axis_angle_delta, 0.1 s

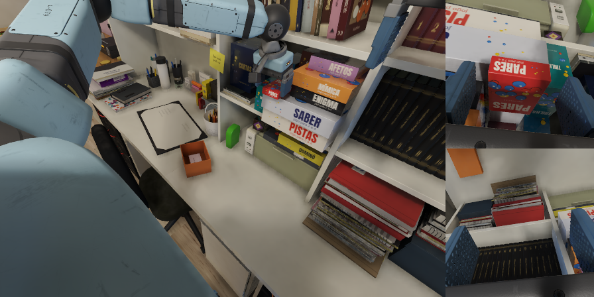R 429 59 655, 0 0 -100, 0 100 0, 94. L 631 371 459, 26 0 -97, -1 100 0, 82. Camera 125 60 736, 51 53 -68, 72 -69 0

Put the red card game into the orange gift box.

right position: 0.0 0.0 0.0
left position: 0.5 -0.1 -1.4; rotation: 0.00 0.00 1.00 0.5; gripper: 4.2
